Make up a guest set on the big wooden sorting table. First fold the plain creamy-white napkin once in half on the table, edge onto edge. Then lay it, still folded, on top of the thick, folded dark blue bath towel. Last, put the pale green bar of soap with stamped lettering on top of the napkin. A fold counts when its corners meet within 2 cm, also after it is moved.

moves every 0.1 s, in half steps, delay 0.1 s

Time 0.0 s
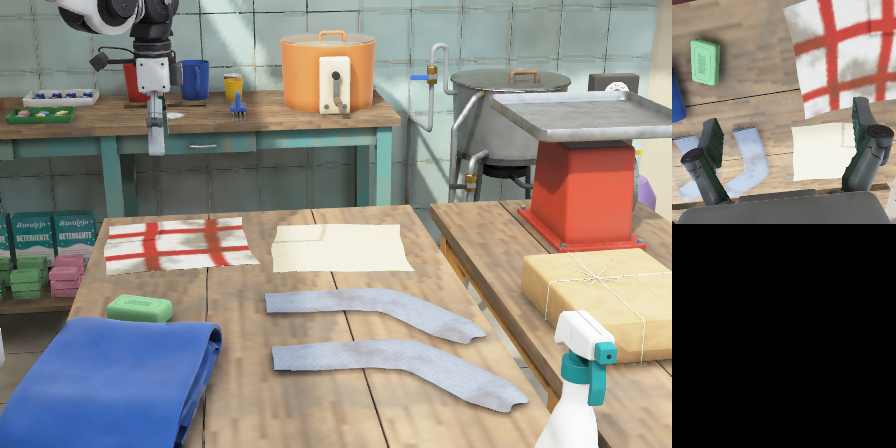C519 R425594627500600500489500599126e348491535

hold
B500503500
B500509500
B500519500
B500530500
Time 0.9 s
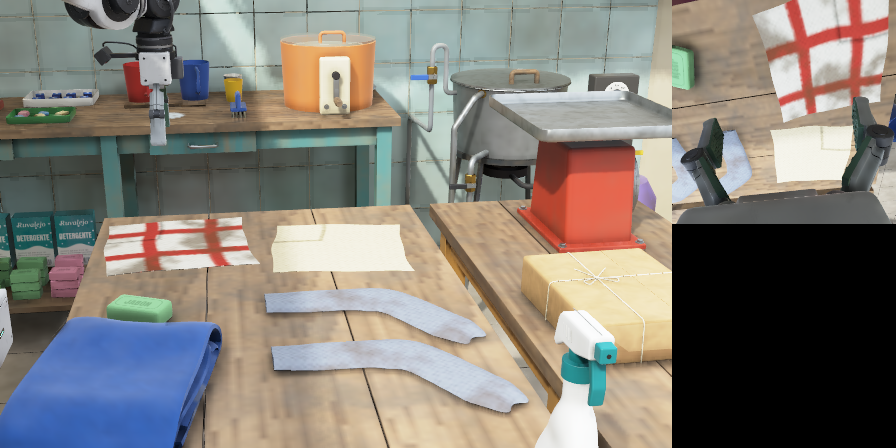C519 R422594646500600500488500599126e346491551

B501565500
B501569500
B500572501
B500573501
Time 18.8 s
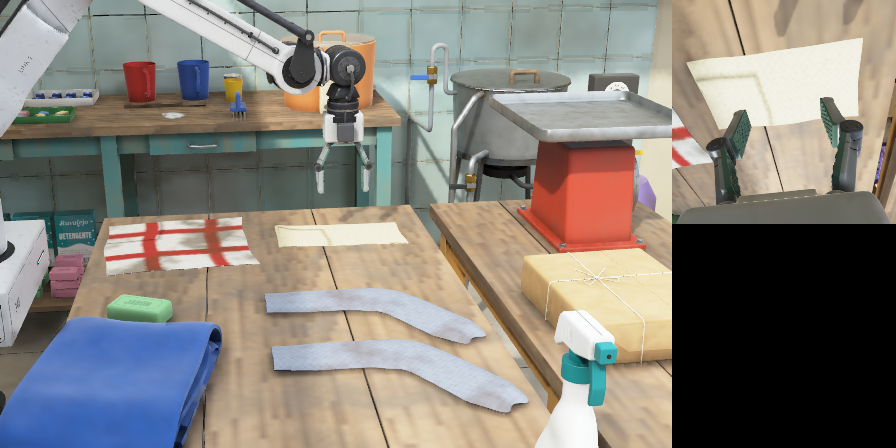C519 R506633684500600500599500511084e398516651

R505584506500504500518
R504574505500504500500
R503562502
R502550501
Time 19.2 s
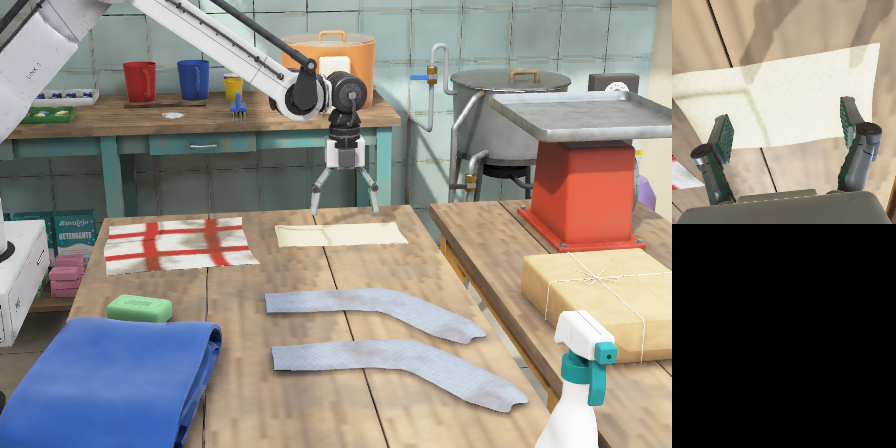C519 R507646685500600500600500509110e403522653

R502544501
R502542501
R500538500
R500528500
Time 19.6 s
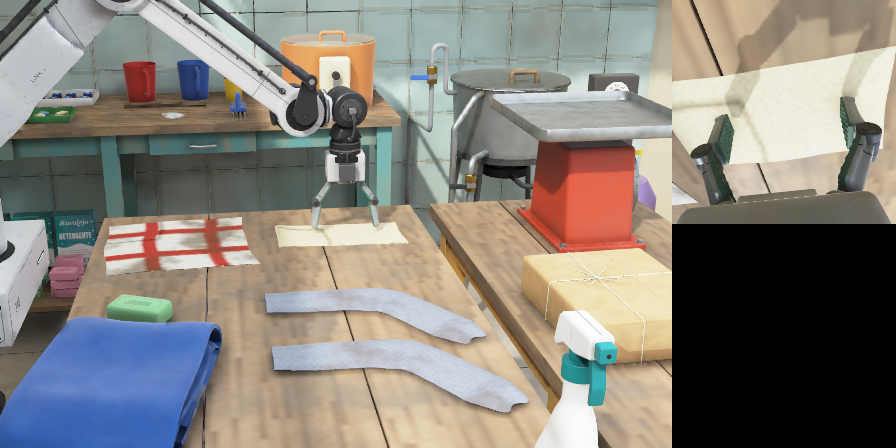C519 R507653685500600500600500508109e407525654

R499516502500498500500
R497506508500478500500
R493504512500454500500
R491504518500430500500
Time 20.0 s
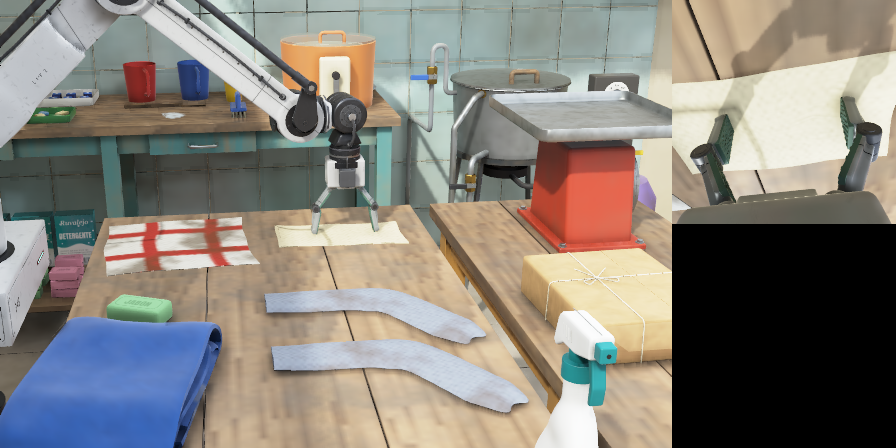C519 R507655685500600500599500513110e408526655

R490504520500418500500
R491504523502412501500
R489504525502410501500
R489504525500408500500
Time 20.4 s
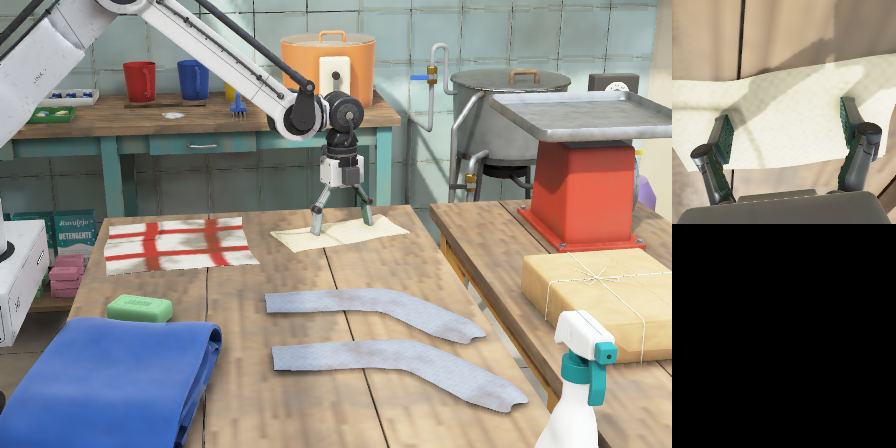C519 R506655688500600500585500552110e407526656

R488504523500408500500
R488504523500408500500
R488504523500408500500
R489504525500408500500
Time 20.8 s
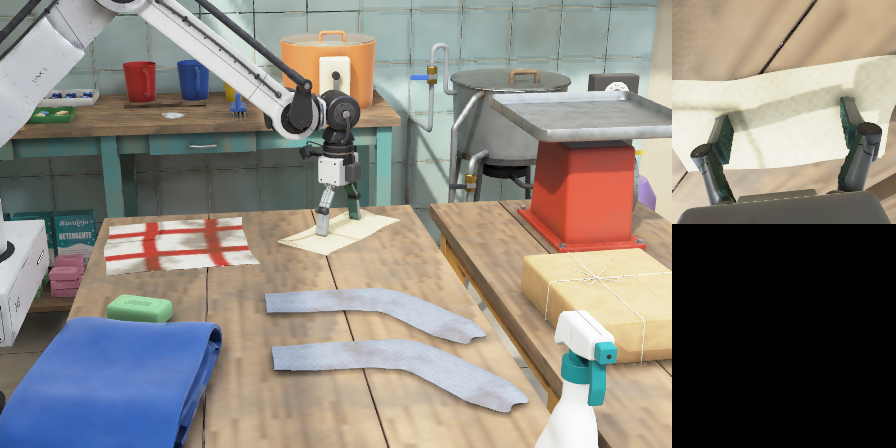C519 R504655691500600500552500586110e406526658

R489504525500410500500
R487504528500414500500
R485504531500424500500
R482504539500444500500
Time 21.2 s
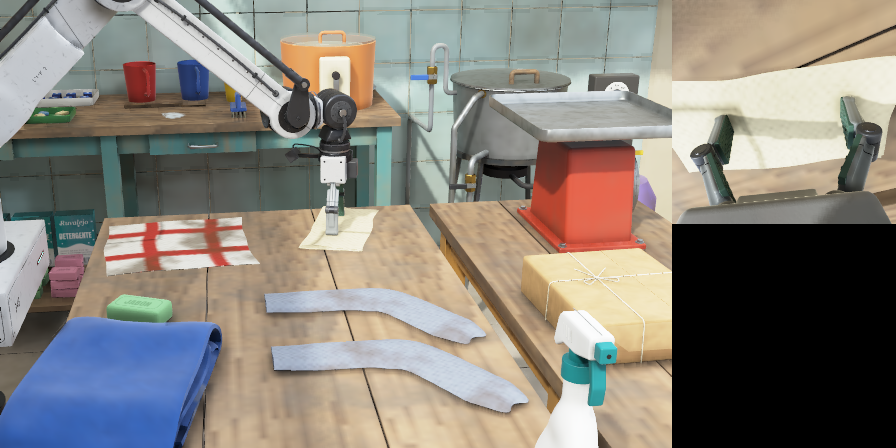C519 R502655695500600500508500600110e406526659

R481504543
R484504535
hold
hold
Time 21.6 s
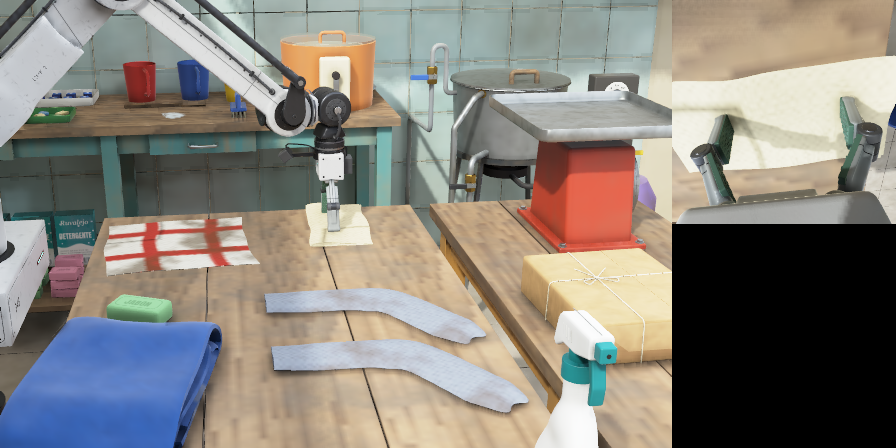C519 R500655701500600500489500599110e404525662

hold
hold
R500484507
R498466516497500500490
R497454535486500499490
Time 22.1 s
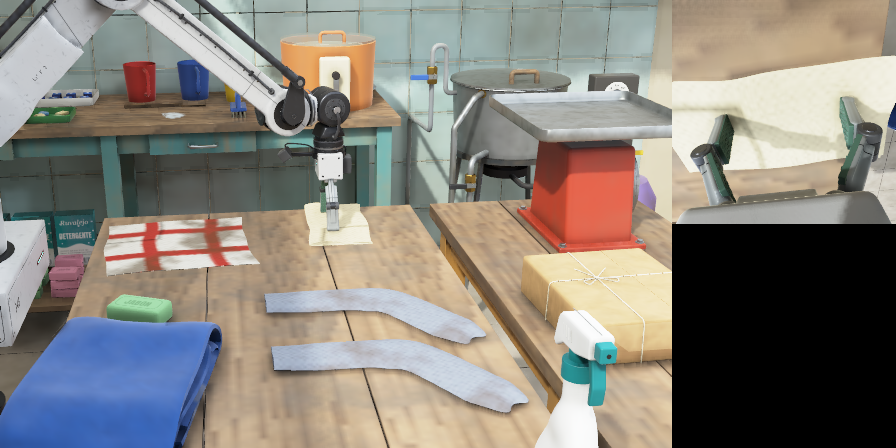C519 R499655701500600500489500599109e404525662

R497454555472500497470
R499470576456500495500
R501484587445500494470
R502492596439500492500
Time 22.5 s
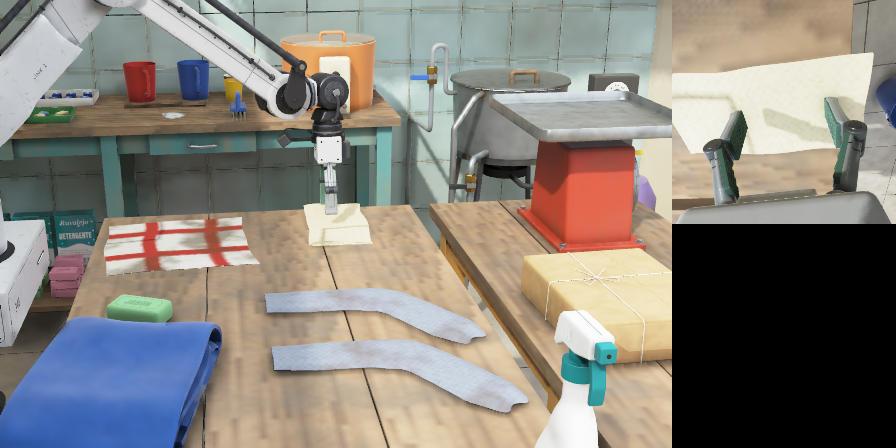C519 R499648708501599489489511599080e402525667

R501496600436500493473
R501498597439500492500
R500498592440500493484
R499498576450500493500
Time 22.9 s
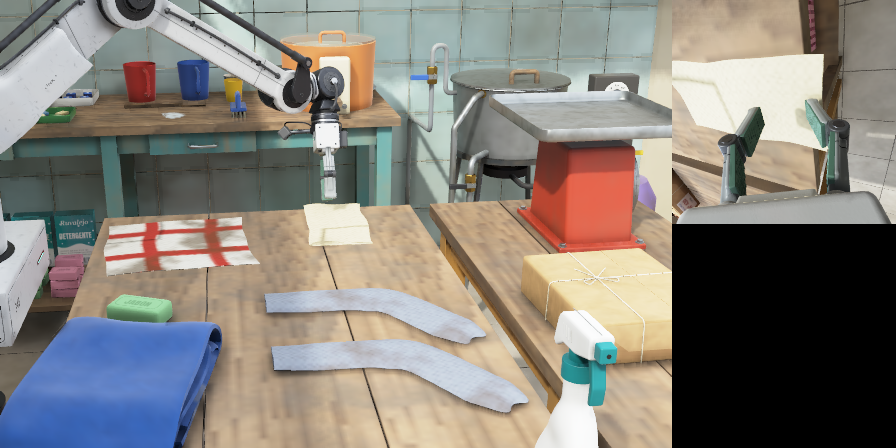C519 R499647723504590457490543590045e404538684

R498498560462500494500
R497498538475500497500
R499500519
hold
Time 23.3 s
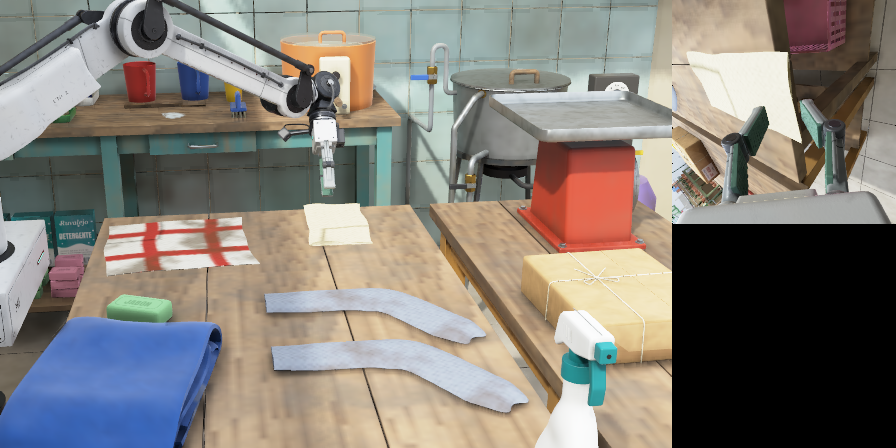C519 R499647734507578438491563577038e405553696

hold
hold
R504518495
R505536489
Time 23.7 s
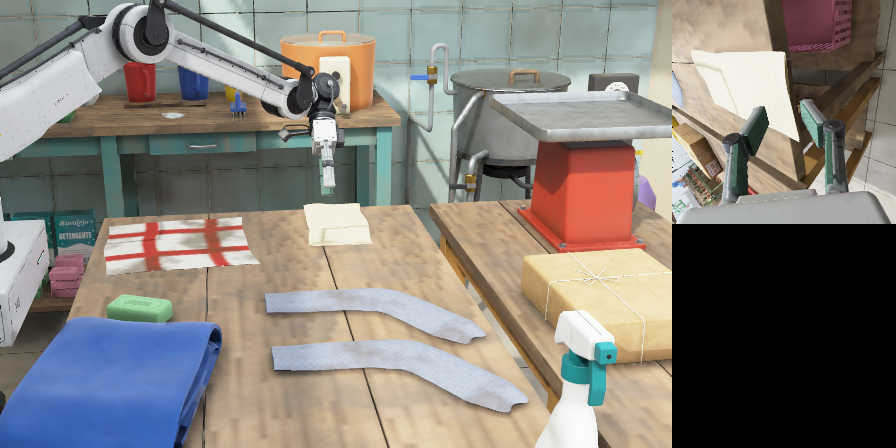C519 R499647734507576436491565576038e405555697

R509544482
R509538474
R506522468
R505510466
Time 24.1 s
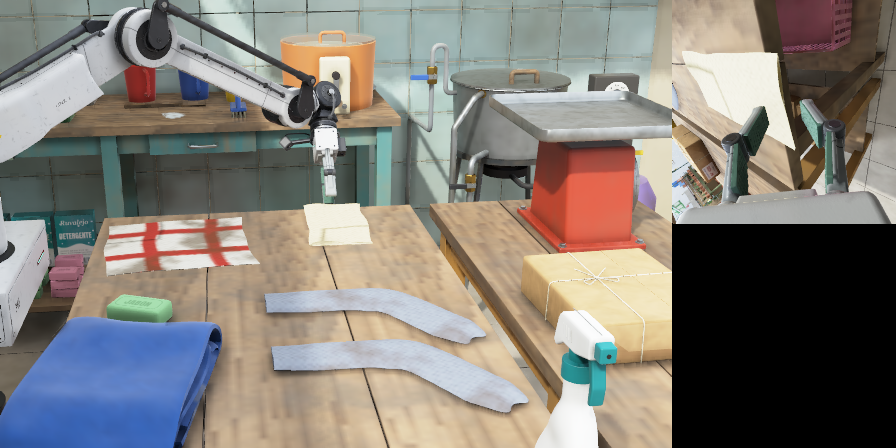C519 R500652732507576436491565576038e407557697

R503502472
hold
hold
hold
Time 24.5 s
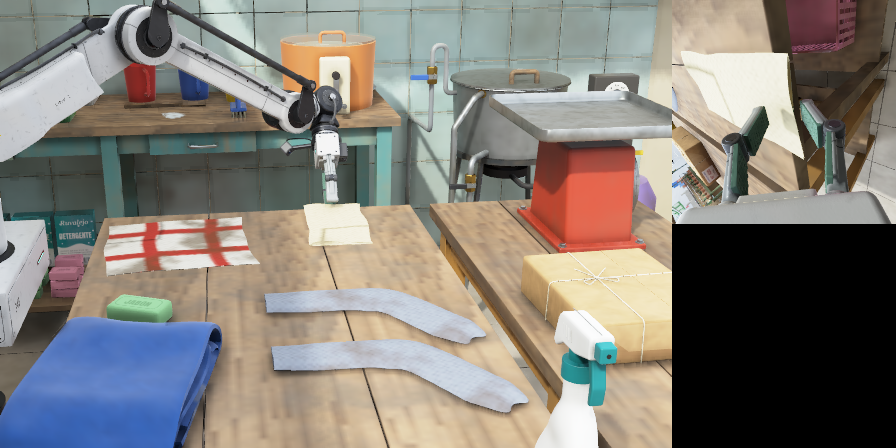C519 R501654728507576436491565576038e407555695

R500500500500500500462
hold
hold
hold
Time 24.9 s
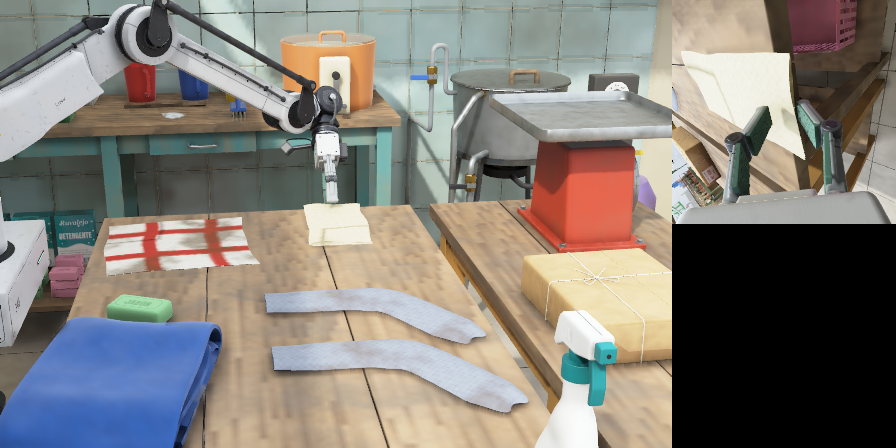C519 R501654728507576436491565576025e408555695

hold
hold
R500504503
hold
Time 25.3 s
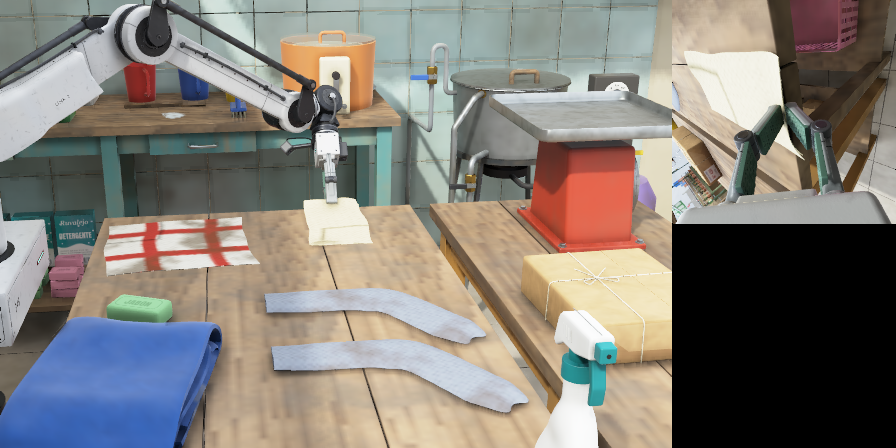C519 R501653727507576435492565576004e407555695

hold
R501482496507500500500
R502456491513500502500
R501422481520500503500
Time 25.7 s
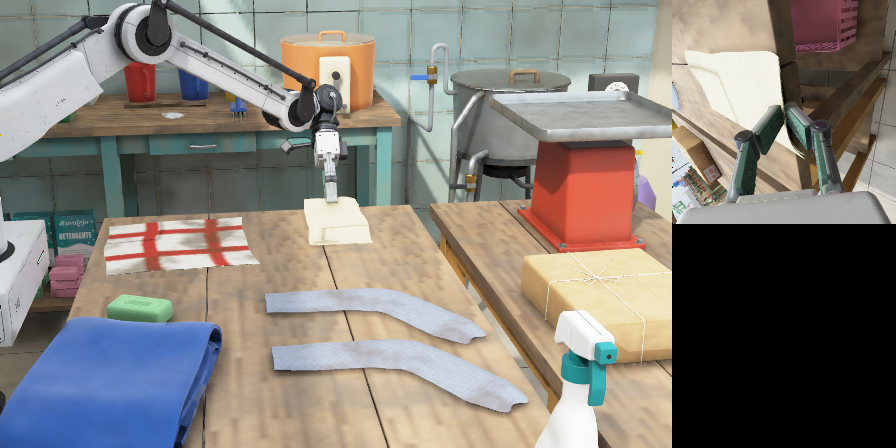C519 R501652727507577436492564576003e407554695

R502400474523500502500
R504386468525500503500
R504382464526500502500
R506378455526500502500
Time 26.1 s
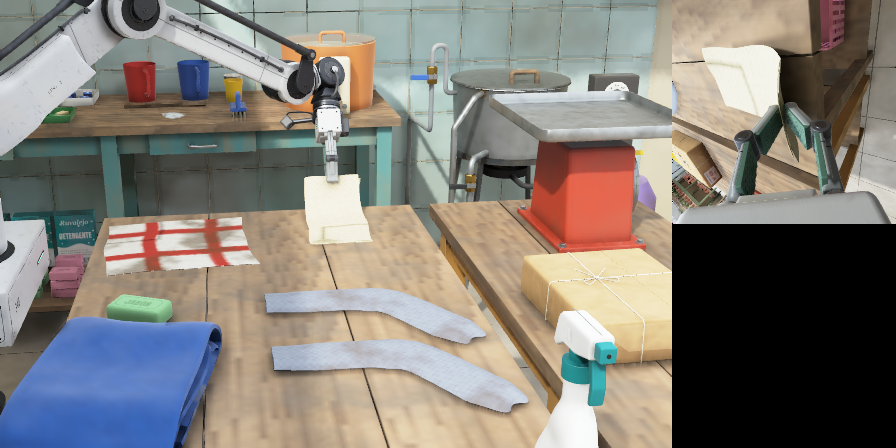C519 R501637724506584446491554584003e404542688

R504376444526500502500
R506372430528500503500
R507372423528500503500
R509372417528500503500
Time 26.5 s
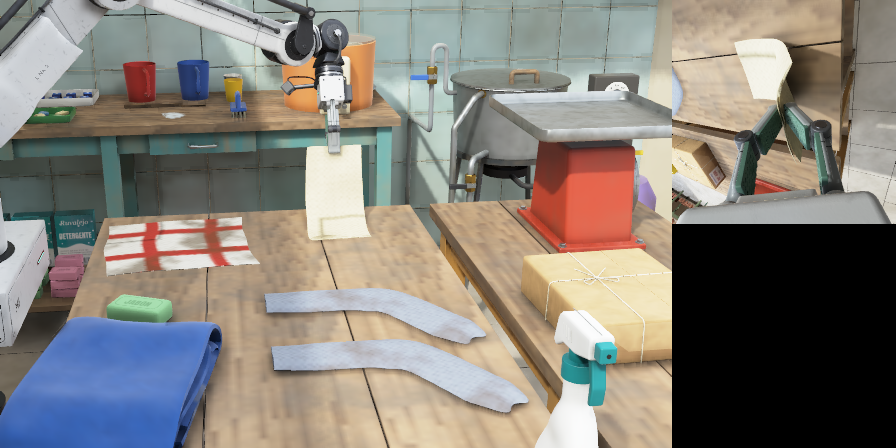C519 R502618715505591459490541590003e398527676

R508374414525500503500
R505376412525500503500
R501378407528500503500
R492388400528500503500
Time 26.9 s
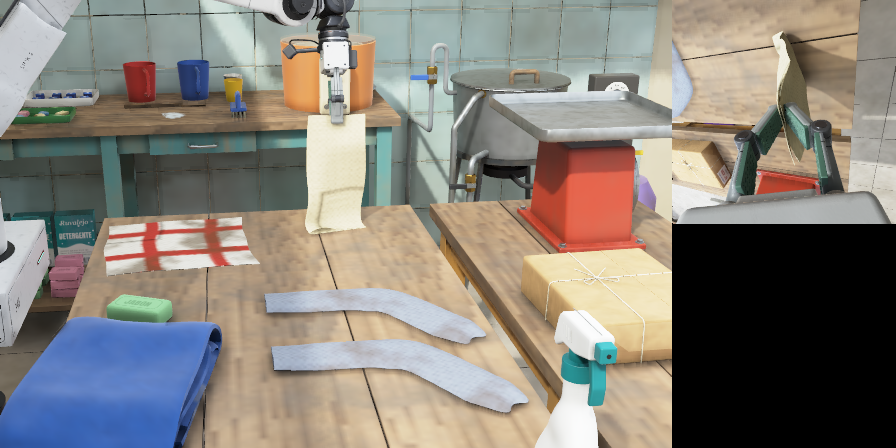C519 R503598702503596472489528595003e391515664

R479398390526500502500
R465416382522502501500
R451434375514504501500
R439454371510506500500
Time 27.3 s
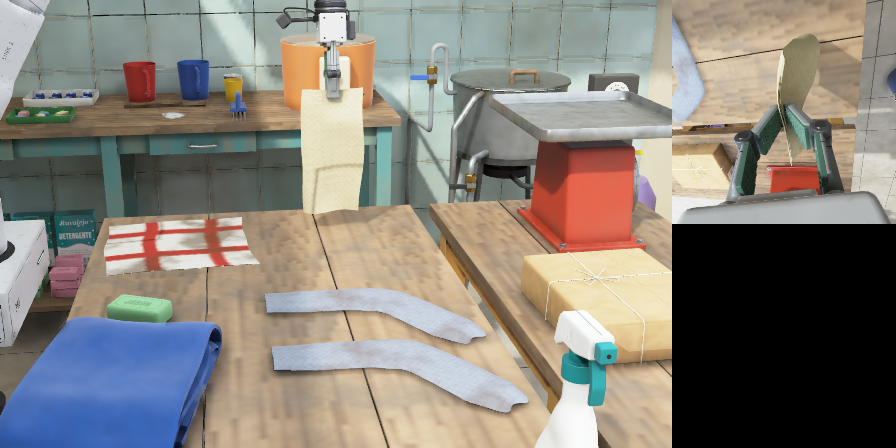C519 R500582685502599485490515598003e382506651

R429470366507506500500
R422480366504506501500
R419484366504506501500
R418486368504506501500
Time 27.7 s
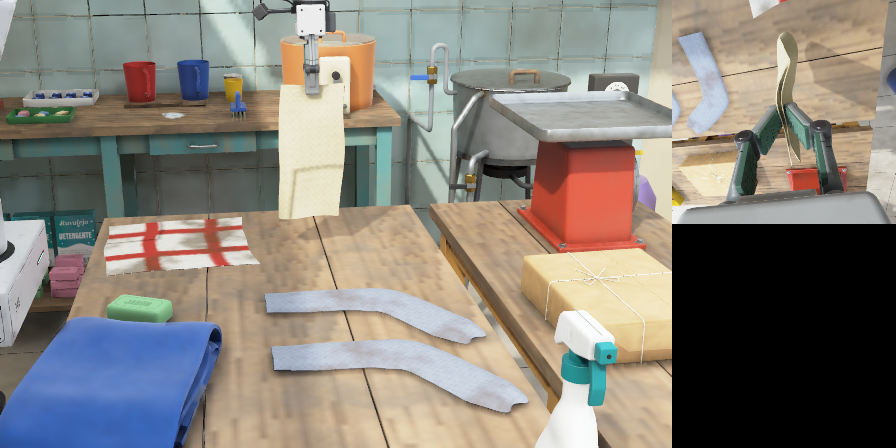C519 R490577664502599490493510599003e368498641

R418488368506506502500
R418488368506506502500
R420488369506506502500
R420488369504506501500
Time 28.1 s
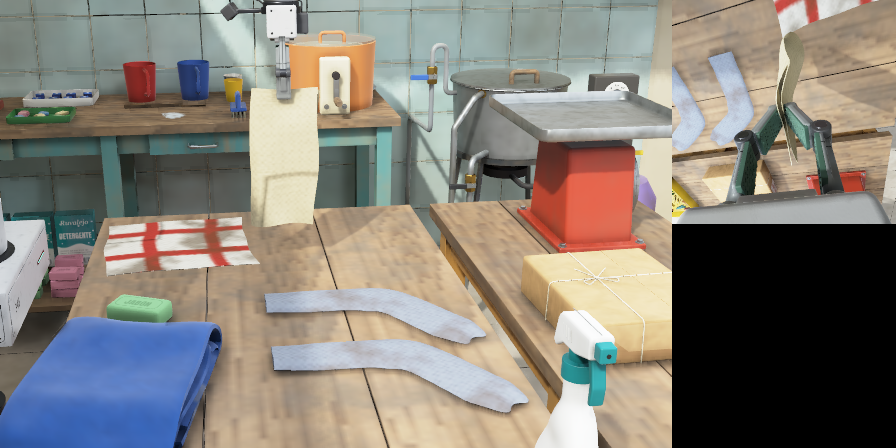C519 R477575644501600493496507600003e353493634

R418488368504506501500
R418488368504506501500
R418488368504506501500
R418488368504506501500
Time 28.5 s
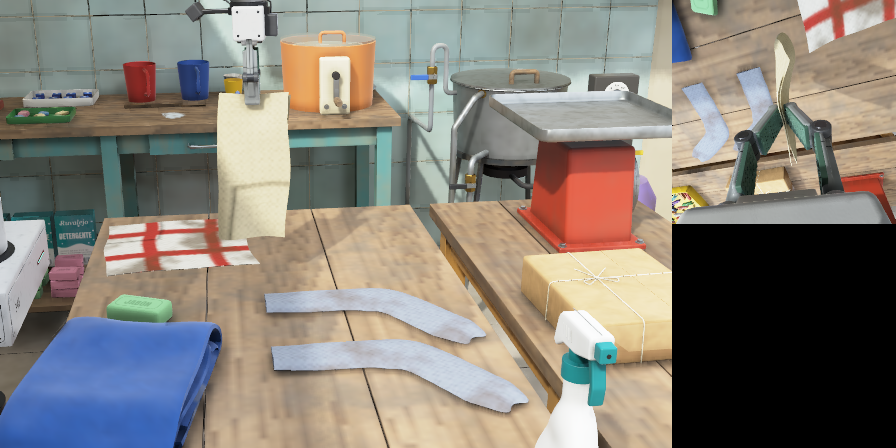C519 R465573623501600497499503600003e340491631

R420488369504506501500
R418488368506506502500
R418488368506506502500
R419488366506506502500
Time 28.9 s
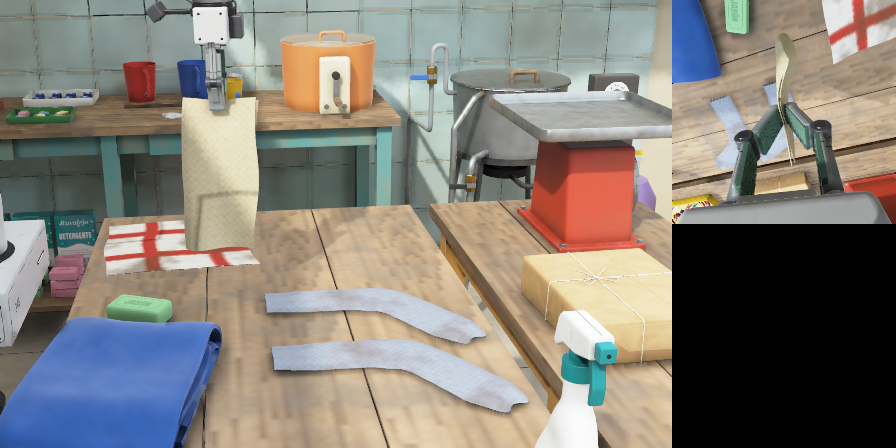C519 R452572603501600500502500600003e330490631

R420488369504506501500
R421488370504506501500
R424488377
R435490395503504500500
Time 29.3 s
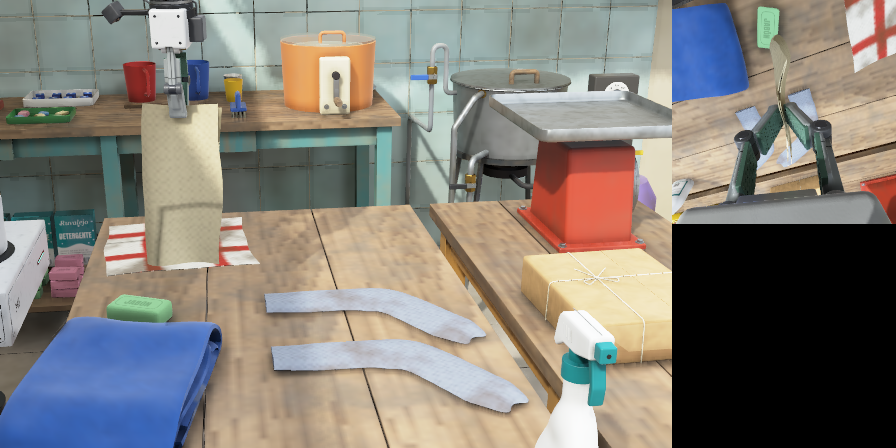C519 R440570582501600504505496600003e325490633

R450492416502504501500
R469496448
hold
hold
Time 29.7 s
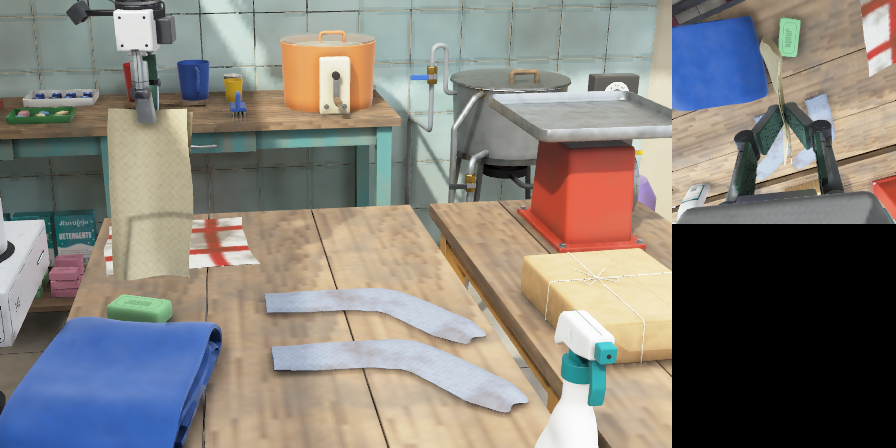C519 R432569570501600505507495600003e324490634

hold
hold
hold
hold
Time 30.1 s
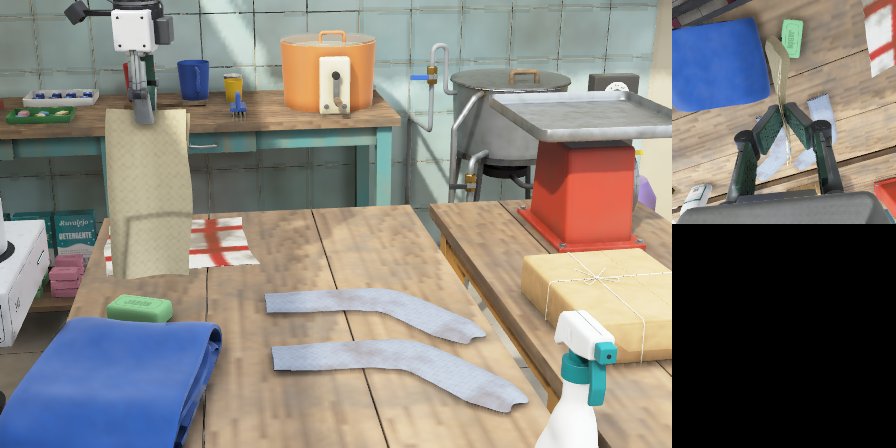C519 R432569569500600505507495600003e324490634

hold
hold
hold
hold
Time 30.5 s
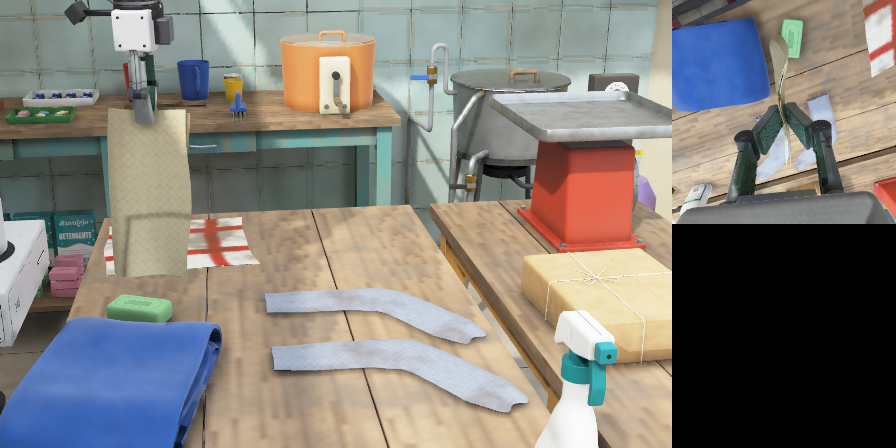C519 R432569569500600505507495600003e324490634

hold
R498510479503500500500
R494522458506500499500
R489538430508500499500
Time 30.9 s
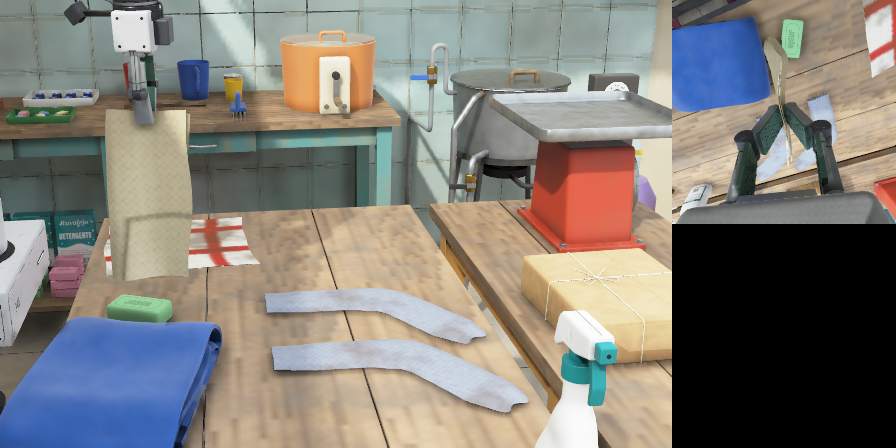C519 R432569568500600505507495600003e325490634

R488548412510500500500
R485554402510500500500
R487558396510500500500
R486562398513500499500
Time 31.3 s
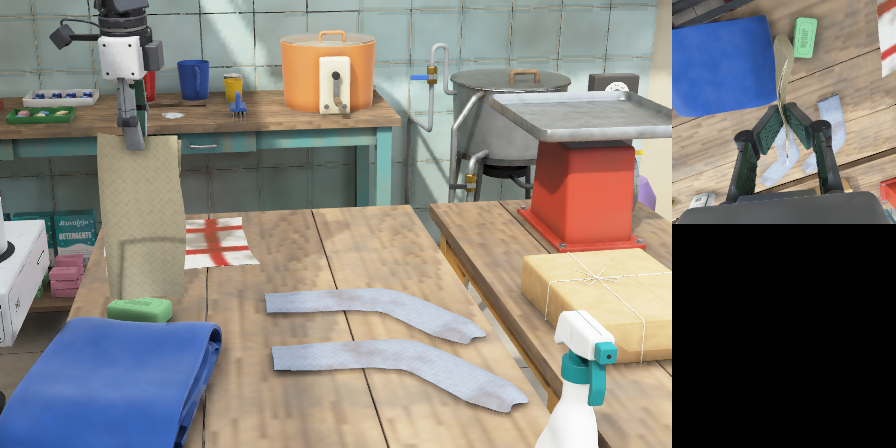C519 R430576555501599511507489599003e332490629

R488566402513500499500
R490572406513500499500
R490576408513500499500
R492580410513500499500
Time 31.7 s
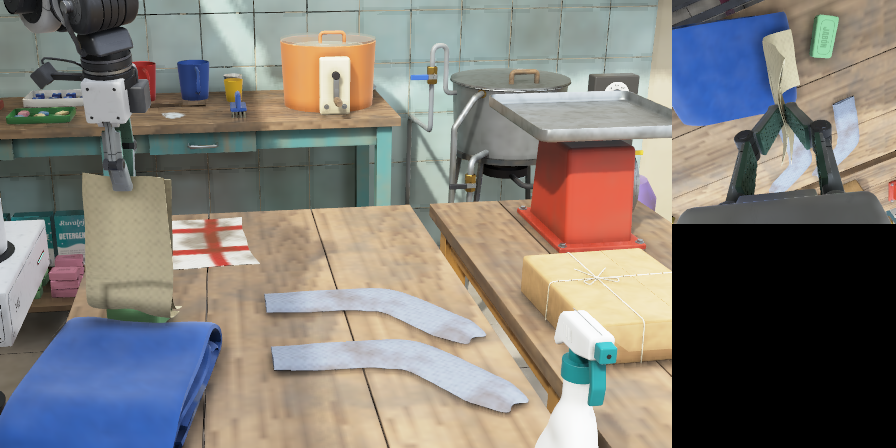C519 R428587539501598518507482598003e341492618

R493582411513500499500
R494582414513500499500
R494582416514500498500
R493580418513500499500
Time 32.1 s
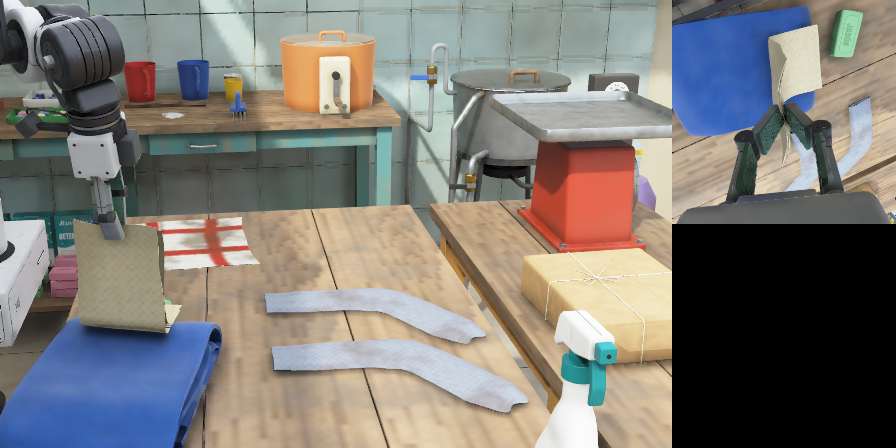C519 R427599526502597525507475597003e351495605

R494578421513500499500
R494576424510500500500
R494574426508500499500
R494574426507500500500
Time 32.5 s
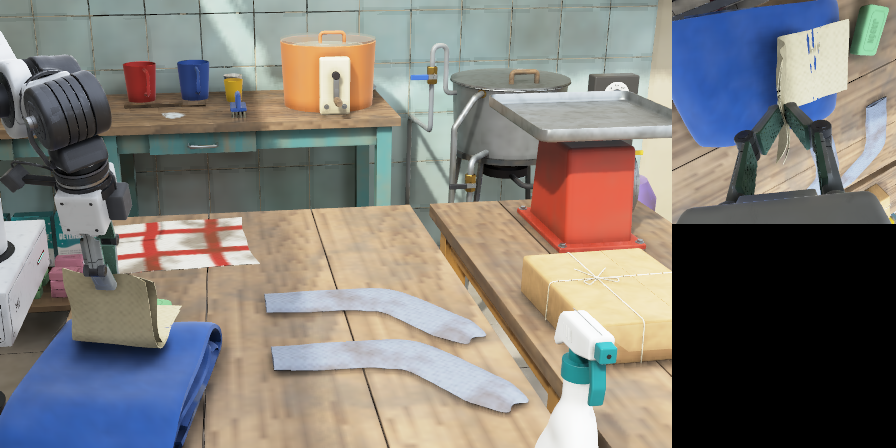C519 R426612513502595532507468595003e358502590

R493574428507500500500
R495570429507500500500
R495566432507500500500
R496560438
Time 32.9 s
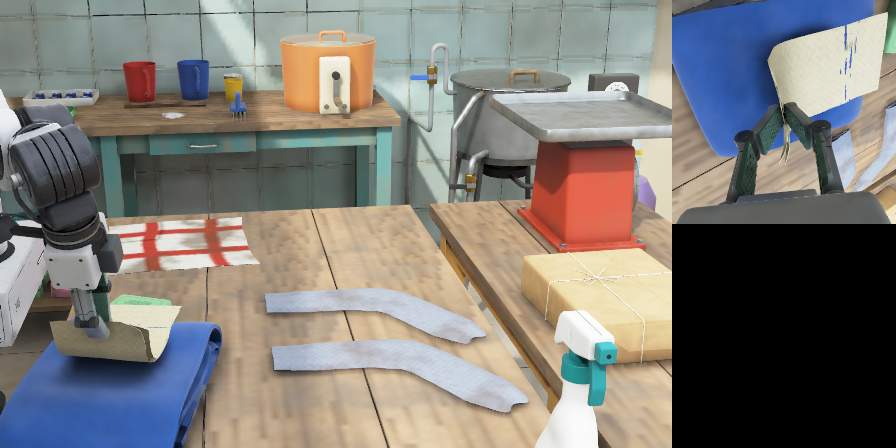C519 R425623502502593536507464593003e363510577

R495552442
R495544449
R496538455
R498526469
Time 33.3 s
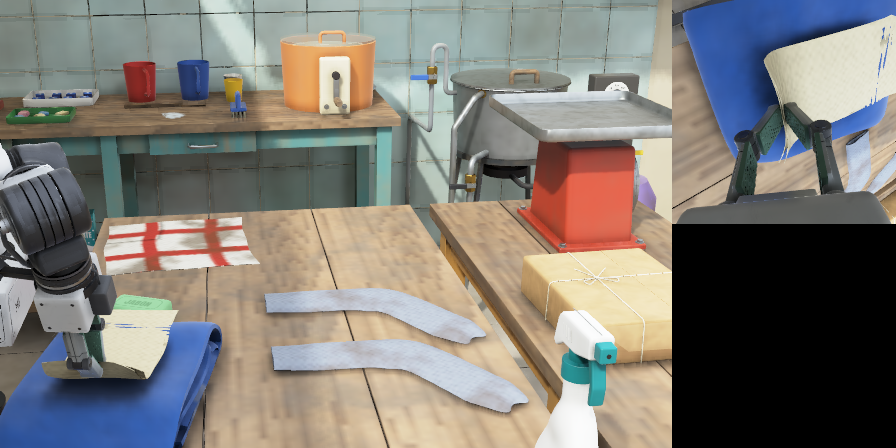C519 R425631493502593537507463593003e366517568

hold
hold
hold
hold
hold
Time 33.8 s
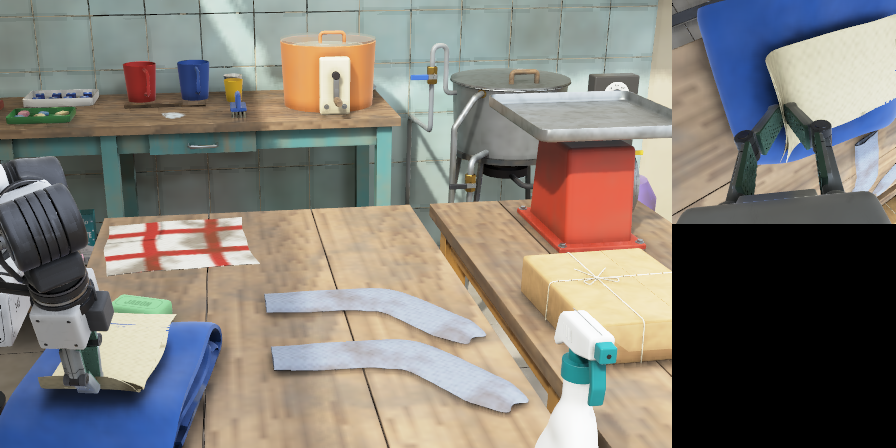C519 R425633491502593537507463593003e367520565

hold
R499494492498500499515
R499482484496500499528
R498460476487500501500
R499436477477500501534
R500410497466500502500
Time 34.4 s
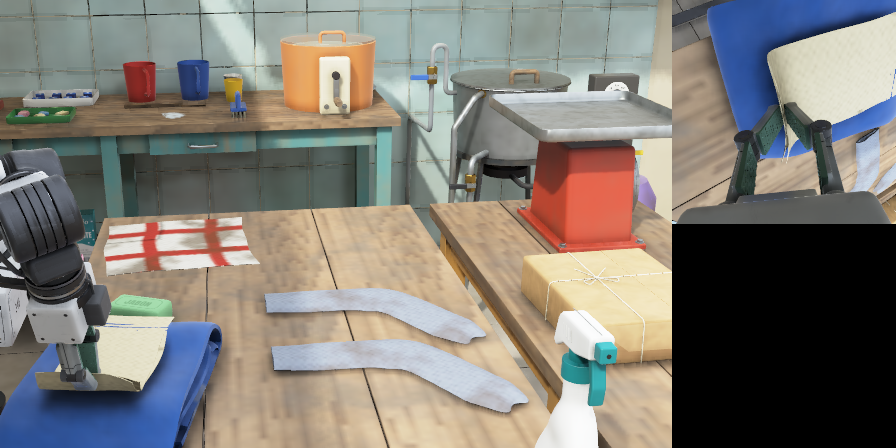C519 R424630488502594534507466594006e367520565

R501394518462500502529
R501398533463500503500
R502416531472500502500
R502448521482500501500
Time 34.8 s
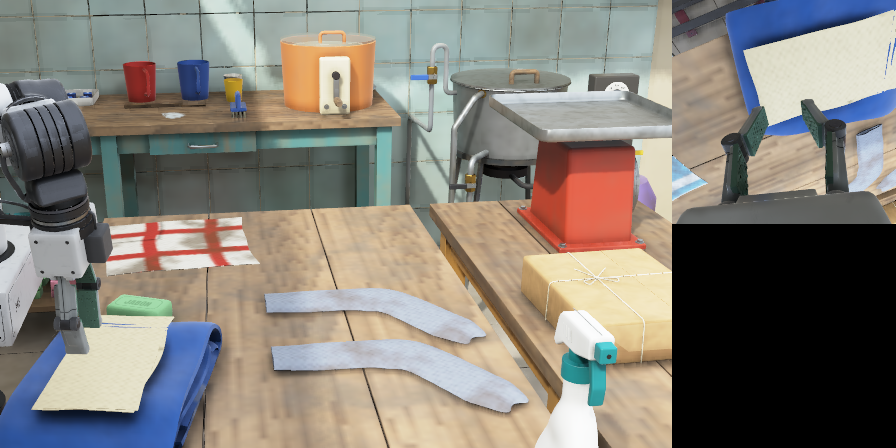C519 R424615490501599516507484599040e362509578

R502472511
R499490504
hold
hold
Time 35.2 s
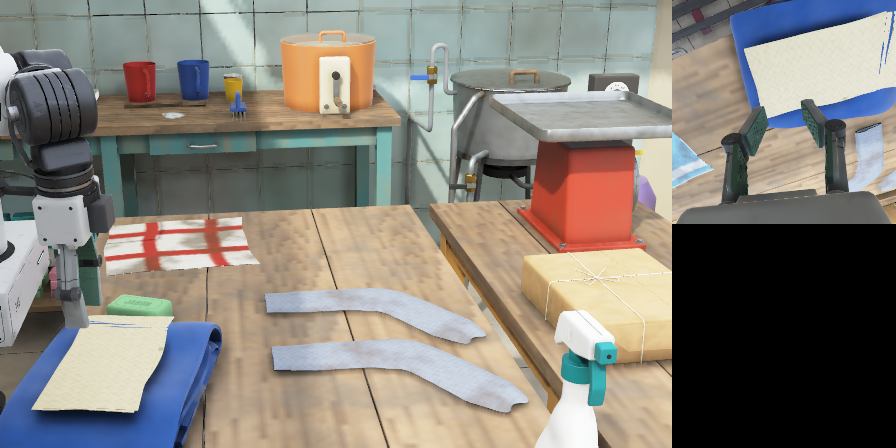C519 R425610492501600510507490599040e359504585

R499502522500502500503
R498506546499504502509
R497510582497506500500
R495512608494508501506
R492514626494510501500
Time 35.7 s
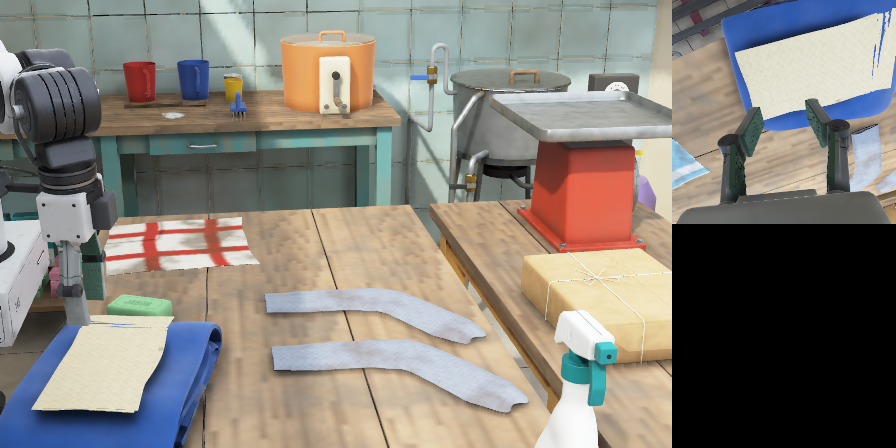C519 R424611498500600509509491599049e358502589

R492514636494512501506
R492516640496512502500
R493516641497512500506
R492516643497512500500
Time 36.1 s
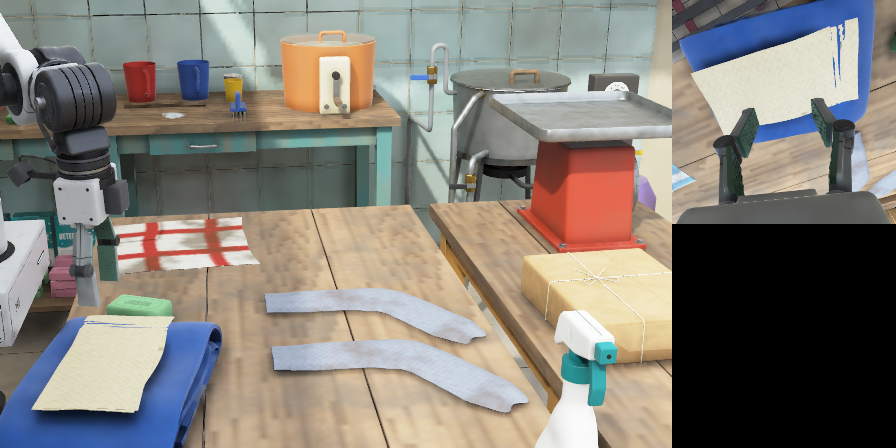C519 R423613518501600506514494599060e352496602

R492516643497512500506
R492516643496512502500
R493520641496512502507
R493528638494512501500
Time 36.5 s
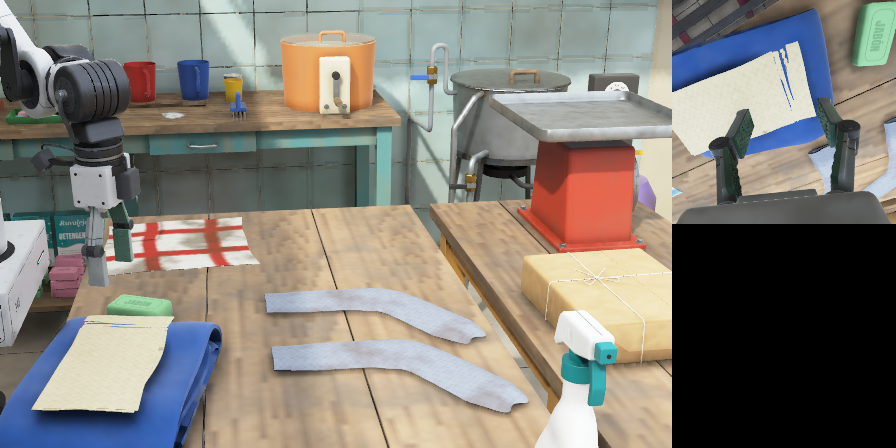C519 R422615540500600503521497598071e345493614

R492538636496512499500
R491552630497510500500
R493566624
R494578610500504500500
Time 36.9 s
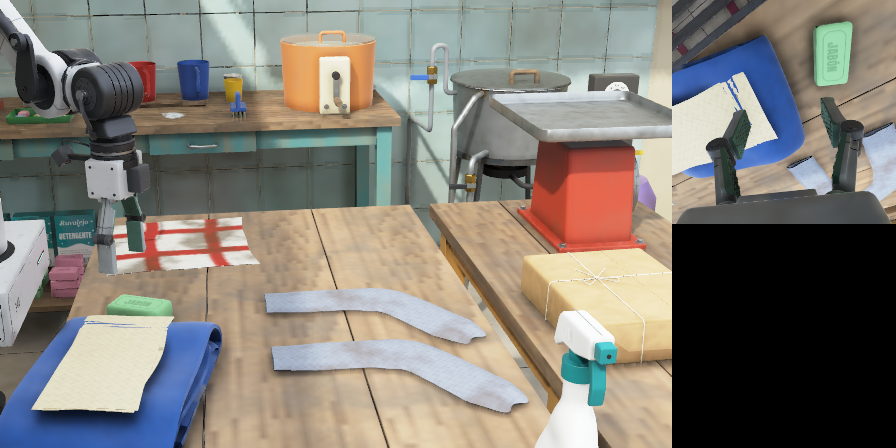C519 R421620561500600500527500596078e339491623

R496586596
R497578575
R497566555
R498542533
